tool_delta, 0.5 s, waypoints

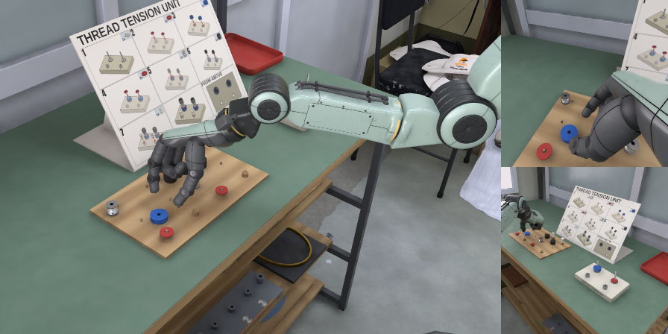R -119 662 814, -30 87 -40, -81 0 59, 24, tips 20 26 149, 20 86 150, 8 53 89, -13 49 80. Camera 721, 3 59 81, 100 -6 0

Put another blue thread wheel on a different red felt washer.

R504500537500500500501t500501500i500500500m500500500r500500500
